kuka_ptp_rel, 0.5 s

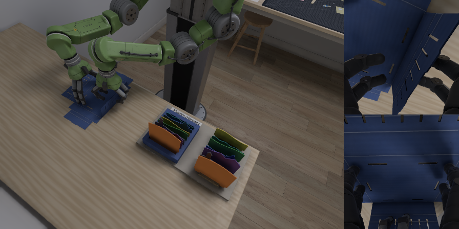R joints 10 -24 74 48 154 127 -55, 461 -180 840, -2 33 -94, -100 -5 0, 126, tips 18 -75 147, 18 75 146, -18 74 147, -18 -74 147. L joints -35 -2 50 61 131 134 99, 454 -66 862, 4 -4 -100, -39 92 -5, 47, tips 18 32 131, 18 -31 131, -18 -31 131, -18 31 130. Torso joints 718. Base. Camera 811 417 1574, -50 -26 -82, -54 84 6

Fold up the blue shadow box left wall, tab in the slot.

R: GRIP(118.8)
R: SET_thumb({thumb_x 0.0, thumb_y 1.2, thumb_z -0.1})
R: SET_index({index_x 0.0, index_y -2.1, index_z -0.2})
L: PTP_REL {A1 2.06, A2 1.34, A3 -0.85, A4 -3.01, A5 -0.23, A6 2.29, A7 -1.57}
L: GRIP(46.3)
